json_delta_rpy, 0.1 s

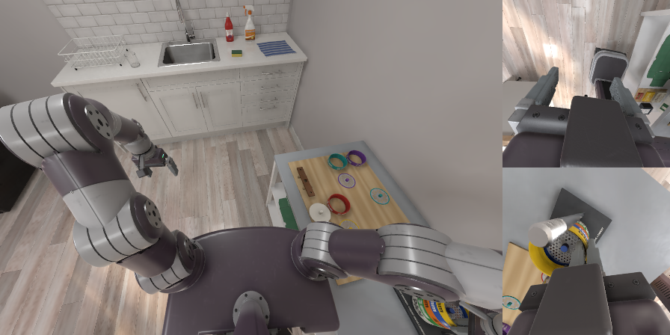R -147 -605 137, -14 -16 -98, -75 66 0, 9. L 388 330 232, 0 0 -100, 0 -100 0, 94. Base. Camera 10 -5 804, 55 -3 -83, -6 -100 0

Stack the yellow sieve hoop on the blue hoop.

{"right": {"position": {"x": -0.2, "y": 0.2, "z": 0.7}, "grip": 0.15}}
